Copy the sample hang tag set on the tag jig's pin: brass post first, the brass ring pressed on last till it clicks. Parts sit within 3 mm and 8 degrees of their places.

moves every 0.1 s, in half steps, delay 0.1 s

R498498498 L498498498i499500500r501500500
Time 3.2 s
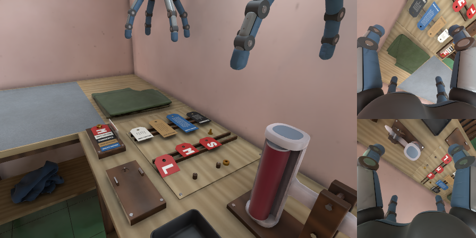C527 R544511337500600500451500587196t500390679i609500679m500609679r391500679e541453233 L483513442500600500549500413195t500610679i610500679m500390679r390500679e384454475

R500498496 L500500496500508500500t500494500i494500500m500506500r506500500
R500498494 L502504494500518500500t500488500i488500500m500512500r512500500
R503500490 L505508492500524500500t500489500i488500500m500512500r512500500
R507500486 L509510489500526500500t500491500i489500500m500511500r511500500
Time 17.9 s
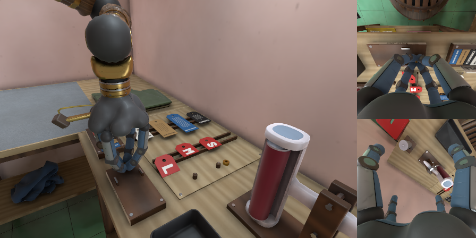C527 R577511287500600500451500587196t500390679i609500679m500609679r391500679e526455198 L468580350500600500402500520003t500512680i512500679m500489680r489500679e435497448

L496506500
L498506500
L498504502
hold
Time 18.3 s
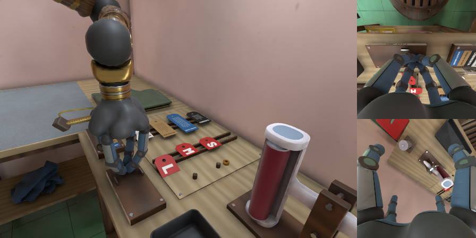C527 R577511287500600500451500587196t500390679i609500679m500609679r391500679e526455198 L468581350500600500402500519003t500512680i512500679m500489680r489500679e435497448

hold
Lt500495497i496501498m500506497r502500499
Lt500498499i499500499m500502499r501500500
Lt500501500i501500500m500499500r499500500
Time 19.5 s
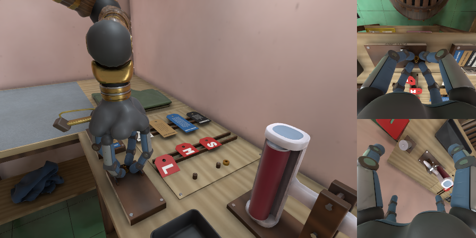C527 R577511287500600500451500587196t500390679i609500679m500609679r391500679e526455198 L468582351500600500402500519029t500525679i522500678m500477679r478500679e435497448

Lt500497500m500501500
hold
hold
hold
L496494500
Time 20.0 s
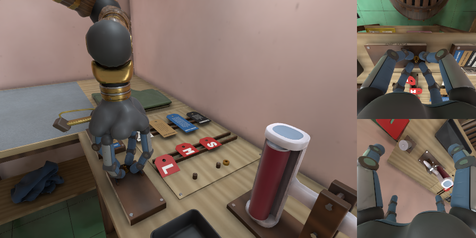C527 R577511287500600500451500587196t500390679i609500679m500609679r391500679e526455198 L468582351500600500402500520027t500523679i523500679m500477679r478500679e435497448

L496488500
L498482500
L498478500
L498478502
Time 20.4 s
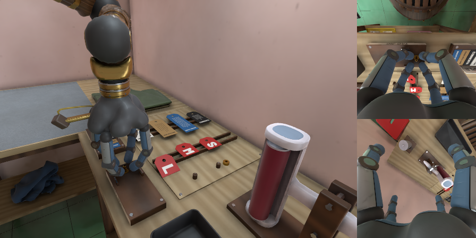C527 R577511287500600500451500587196t500390679i609500679m500609679r391500679e526455198 L468579350500600500402500520026t500523679i523500679m500477679r478500679e435497448

L498480502
L498486500
L498490500
L498492500e504490502
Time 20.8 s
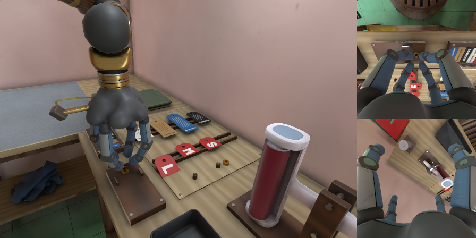C527 R577511287500600500451500587196t500390679i609500679m500609679r391500679e526455198 L468575350500600500402500520026t500523679i523500679m500477679r478500679e435495448

L498494500
hold
hold
Lm500499500r499500500
Lt500517506i517500506m500483505r482500505
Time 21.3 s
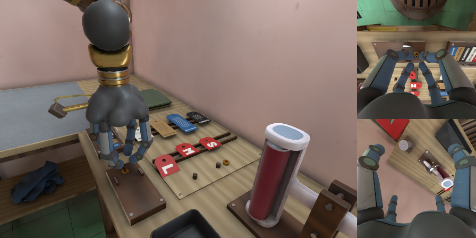C527 R577511287500600500451500587196t500390679i609500679m500609679r391500679e526455198 L468574350500600500402500520026t500523679i523500679m500477679r478500679e436494449

Lt500554507i556500507m500444507r444500507
Lt500586496i592500494m500414497r415500498
Lt500592476i589500483m500406480r409500482
Lt500561475i567500475m500433476r436500478
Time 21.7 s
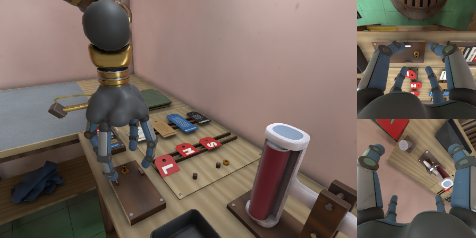C527 R577511287500600500451500587196t500390679i609500679m500609679r391500679e526455198 L468574350500600500402500520124t500573686i571500687m500430687r431500687e436494448

Lt500531481m500463481r462500480
Lm500486490r483500489
hold
hold
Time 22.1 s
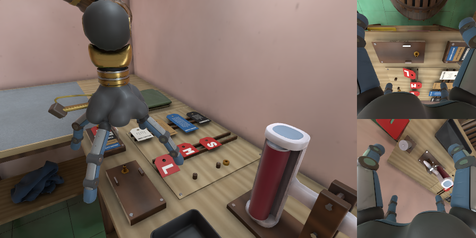C527 R577511287500600500451500587196t500390679i609500679m500609679r391500679e526455198 L468574350500600500402500520195t500629666i636500663m500363663r365500664e436494448

hold
L498492504t500492506i497500501m500503501r503500501
L499486510t500486511i490500505m500509505r509500504
L504486522498500502500i487500508m500513508r513500507
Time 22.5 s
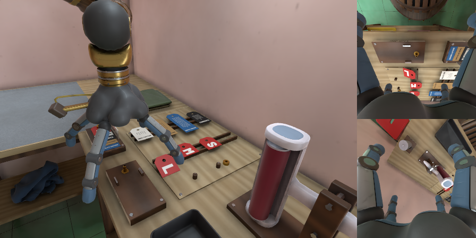C527 R577511287500600500451500587196t500390679i609500679m500609679r391500679e526455198 L468574351500600500402500520195t500635660i637500662m500364663r363500662e436493449

L509490539t500499500i496500503m500504503r504500503
L516494561t500491503i481500508m500519508r518500508
L521496580498500502500t500499501i496500502m500504502r504500502
L524496586t500500501i498500502r503500502e447470540
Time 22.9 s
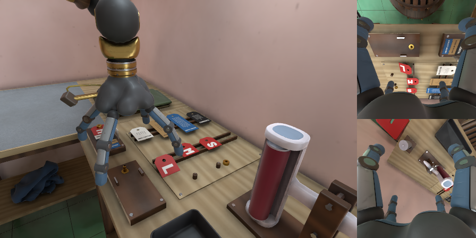C527 R577511287500600500451500587196t500390679i609500679m500609679r391500679e526455198 L471572359499600499402499520195t500625668i625500669m500375669r374500668e430490454

L524498588500500502500t500503501m500495499e453468535
L524500586500500502500t500495503i489500505m500510505r510500505e454474531
L524498586498498502500t500481507i468500510m500532510r531500510e454478527
L524498586498498502500t500500499i502500499m500498499r498500500
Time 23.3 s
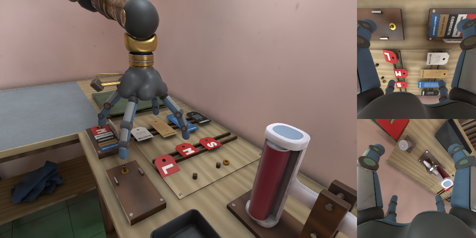C527 R577511287500600500451500587196t500390679i609500679m500609679r391500679e525455198 L477571378497600498402498520195t500623671i621500672m500379672r379500671e418483463

L524500588500500502500t500506498
L524504588500500502500t500511496i519500493r482500493
L522508582
L516514561500500502500
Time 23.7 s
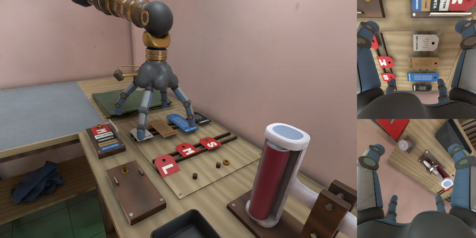C527 R577511287500600500451500587196t500390679i609500679m500609679r391500679e525455197 L483572398495600496402496520195t500622671i621500672m500380672r379500672e409480467

L509520539500500502500e498502500
L505520520e502504498
L500516506500500500500e504508496
L498514500e508510495
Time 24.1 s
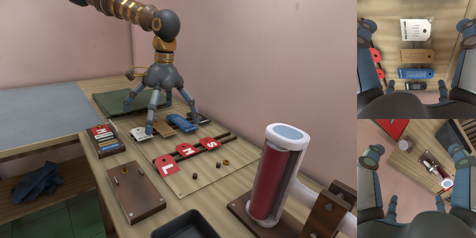C527 R577511287500600500451500587196t500390679i609500679m500609679r391500679e525455197 L486576408494600496402495520195t500623670i623500671m500377671r378500671e407480468

L498510500500500502500
hold
L498502500
hold
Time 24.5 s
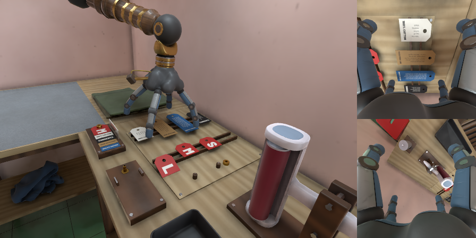C527 R577511287500600500451500587196t500390679i609500679m500609679r391500679e525455197 L486578408492600495402493520195t500623670i623500671m500377671r377500671e407481468

hold
hold
L498504500498500500500
L498510500
L498516500
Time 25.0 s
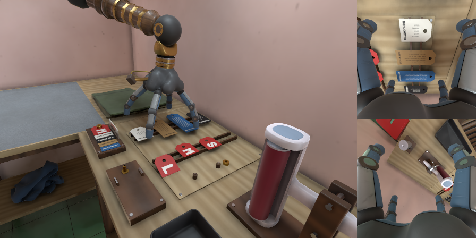C527 R577511287500600500451500587196t500390679i609500679m500609679r391500679e525455197 L486579407492600495402494520195t500623670i623500671m500377671r377500671e407482467

L500520500
L500518500
L498512498
L498508498
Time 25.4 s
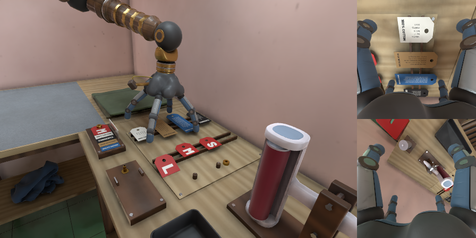C527 R577511287500600500451500587196t500390679i609500679m500609679r391500679e525455197 L486583407492600494402493520195t500623670i623500671m500377671r377500671e408484467

L498504500
hold
L498500502
hold
hold
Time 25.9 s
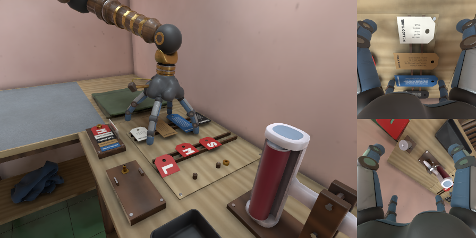C527 R577511287500600500451500587196t500390679i609500679m500609679r391500679e525455197 L486584407492600494402493520195t500623670i623500671m500377671r377500671e408485466

L500498500t500497502i497500502m500503502r502500501
L500498502t500491506i491500506m500508505r507500505
Lt500488507i487500507m500512507r511500507
Lt500489506i487500506m500511506r510500507
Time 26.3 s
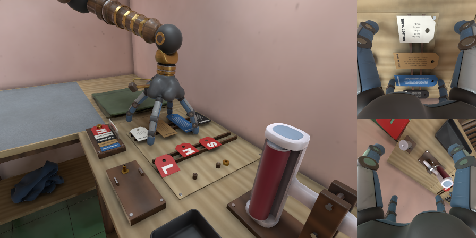C527 R577511287500600500451500587196t500390679i609500679m500609679r391500679e525455197 L487584408492600494402494520195t500618674i618500674m500382674r381500673e408485466

Lt500492504i495500503m500499500r499500500
L498500500t500495501i498500501r498499498
Lt500505497i496500501m499502501r505499502
L498498500t500507496i494500501m499505502r508499503
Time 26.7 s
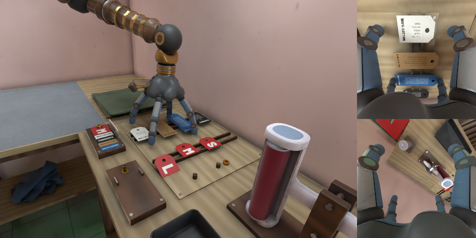C527 R577511287500600500451500587196t500390679i609500679m500609679r391500679e525455197 L487584408492600494402494520195t500607679i610500678m500383675r383501675e408485466

L498494500t500506498i494500501m500507503r509499504
L498490500
L498482500
L496476498
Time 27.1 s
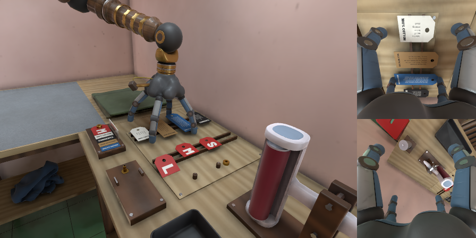C527 R577511287500600500451500587196t500390679i609500679m500609679r391500679e525455197 L487583408492600494402494520195t500614676i603500679m503386676r388502677e408485466

L493468489e506482502
L488462473m497504502e512480501
L480466444e520490495
L472478418e529506488
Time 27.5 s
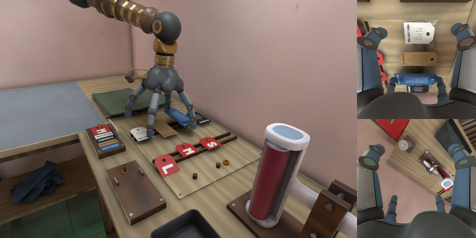C527 R577511287500600500451500587196t500390679i609500679m500609679r391500679e525455197 L485576403493600495402494520195t500614676i603500680m503386677r388502677e408481467

L468488406e535512484
L467496403
L465500403
L467500403
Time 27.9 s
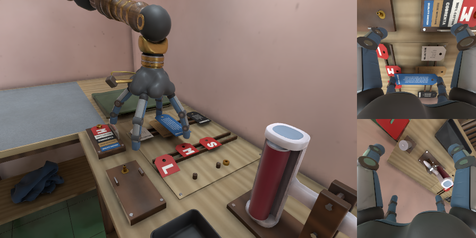C527 R577511287500600500451500587196t500390679i609500679m500609679r391500679e525455197 L478574382493600495402494520195t500614676i603500680m503386677r388502677e415483464

L467498403
L467498403e555524464
L465500403e559524456
L466500405
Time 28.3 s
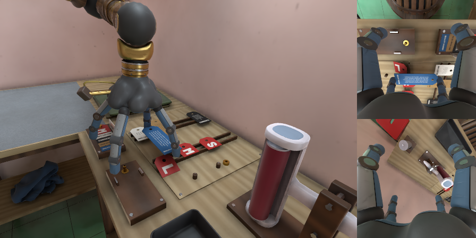C527 R577511287500600500451500587196t500390679i609500679m500609679r391500679e526455198 L471574360493600495402494520195t500614676i603500680m503386677r388502677e427489456

L467498403
L466500405
L468502416
L473502428e544522449
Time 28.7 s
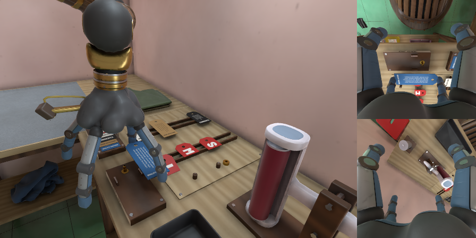C527 R577511287500600500451500587196t500390679i609500679m500609679r391500679e526455198 L464574339492600495402493520195t500614676i603500680m503386677r388502677e440497444

L480504446
L486508465
L491510479
L493510489
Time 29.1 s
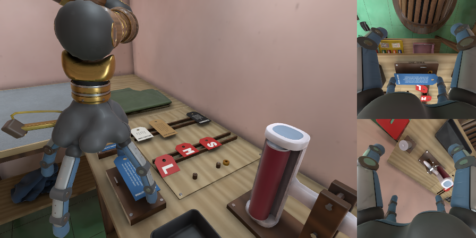C527 R577511287500600500451500587196t500390679i609500679m500609679r391500679e526455198 L460575328492600495402493520195t500614676i603500680m503386677r388502677e447501434

L496508496
L498506500
L498504500
L496502500
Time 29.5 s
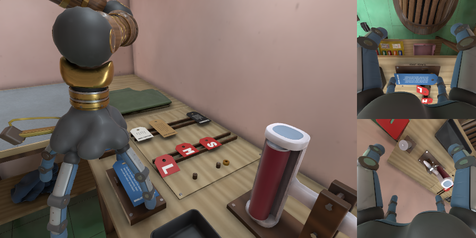C527 R577511287500600500451500587196t500390679i609500679m500609679r391500679e526455198 L460577327492600495402493520195t500614676i603500680m503386677r388502677e448503433

hold
L498500502
hold
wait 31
L496502502500498498500
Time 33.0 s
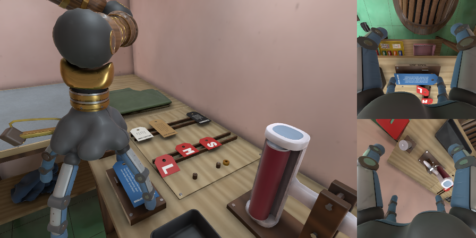C527 R577511287500600500451500587196t500390679i609500679m500609679r391500679e526455198 L460578327492600494402493520195t500614676i603500680m503386677r388502677e447503433

L496506502502498498500
L496508502502500498500
L496506500
L496504500500500498500
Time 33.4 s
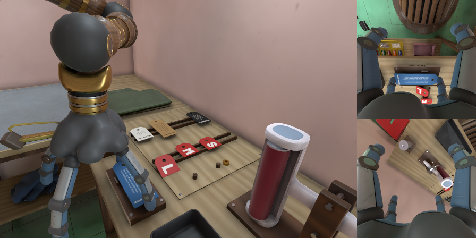C527 R577511287500600500451500587196t500390679i609500679m500609679r391500679e526455198 L460579327493600496402494519195t500614676i603500680m503386677r388502677e447504433

L498506500
L498506500
L498504502
hold
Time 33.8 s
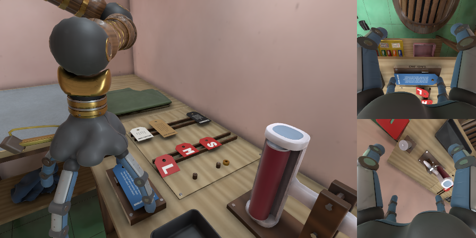C527 R577511287500600500451500587196t500390679i609500679m500609679r391500679e526455198 L460581327494600496402495519195t500614676i603500680m503386677r388502677e447504433

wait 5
L496500500t500501499i501500500m497503501r503498501
Lt500504497i509500496m497498498r497498498
L496498500t500508495i518500492m497492495r491498494
Lt500509495i519500491m498491494r489498493
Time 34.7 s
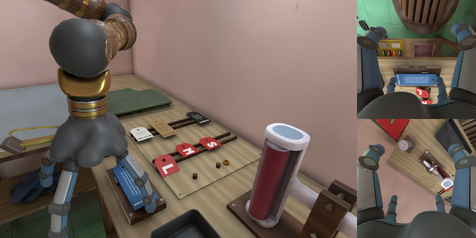C527 R577511287500600500451500587196t500390679i609500679m500609679r391500679e526455198 L459581327494600496402495519195t500616674i607500678m501384676r386502676e447504433

Lm499492494r490499493
Lm500496497r495500497
hold
hold
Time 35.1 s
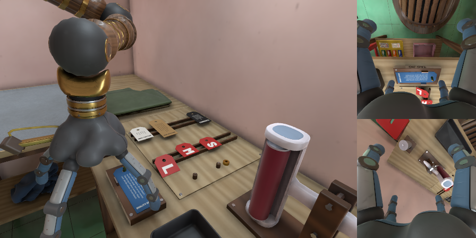C527 R577511287500600500451500587196t500390679i609500679m500609679r391500679e526455198 L459581327494600496402495519195t500624670i624500670m500376670r376500669e447504433

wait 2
L498496500
L498490500
L496482500
L496476500
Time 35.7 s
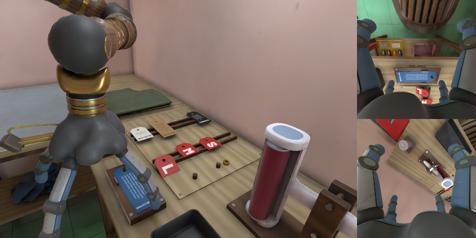C527 R577511287500600500451500587196t500390679i609500679m500609679r391500679e526455198 L459579327494600496402495519195t500624670i624500670m500376670r376500670e447504433

L496478500e508486501
L496484500
L498488500
L498490500
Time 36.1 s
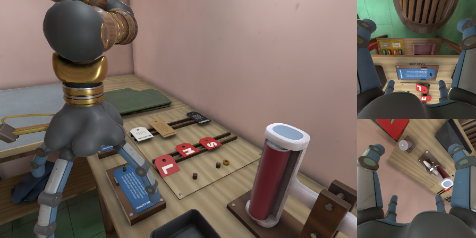C527 R577511287500600500451500587196t500390679i609500679m500609679r391500679e526455198 L459575327494600496402495519195t500624670i624500670m500376670r376500670e448502433

hold
hold
hold
L498490502t500491506i494500504m500506504r505500504
L498480504t500485508i489500507m500511507r511500507
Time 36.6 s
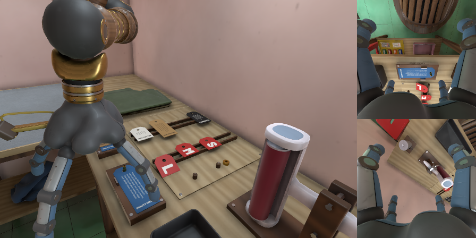C527 R577511287500600500451500587196t500390679i609500679m500609679r391500679e526455198 L459574327494600496402495519195t500624670i624500670m500376670r376500670e449501433

L503474516502500498500t500486508i488500508m500512508r512500508
L512476533t500491504i488500506m500511506r512500506
L526482560502500498500t500502498i496500501m500504501r504500501
L536488585502500496500t500491502i480500506m500520506r520500506e456462561
